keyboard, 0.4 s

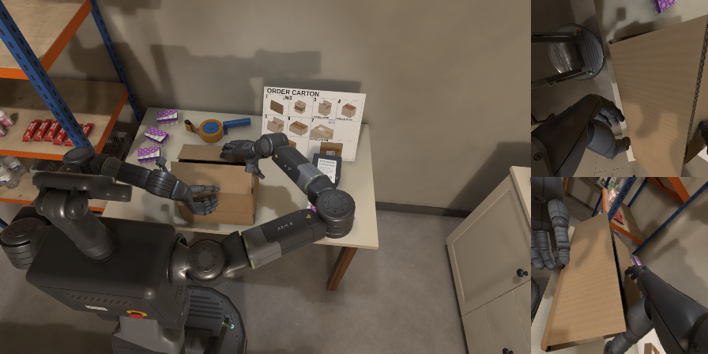R -81 998 739, -6 100 4, -83 -7 55, 96, tips 15 -37 107, 26 129 108, 4 130 109, -13 131 104, -31 125 83. L -173 1003 631, 86 36 37, 33 -93 15, 30, tips 15 -24 125, 21 -69 126, 4 -70 126, -12 -70 122, -28 -72 109. Base. Camera 2047, 0 82 57, 100 0 0

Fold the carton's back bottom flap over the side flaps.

R> f16 index -2 0 0 L> x1
